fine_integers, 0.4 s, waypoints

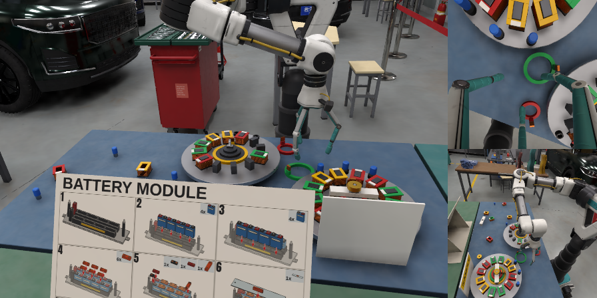R 376 -18 51, 0 0 -100, -23 -97 0, 97, tips 0 -54 199, 47 27 200, -48 28 200. Base. Camera 1280 -233 573, -87 -4 -49, -2 100 -4
37607,-1779,5137,-31183,3626,1,9679,0,-5421,19912,4721,2737,19996,-4823,2768,19998,0,0,0

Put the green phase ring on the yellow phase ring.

42471,-5087,5337,-31272,2437,53,9732,0,-5371,19909,4784,2783,19915,-4803,2787,19963,57,17,0
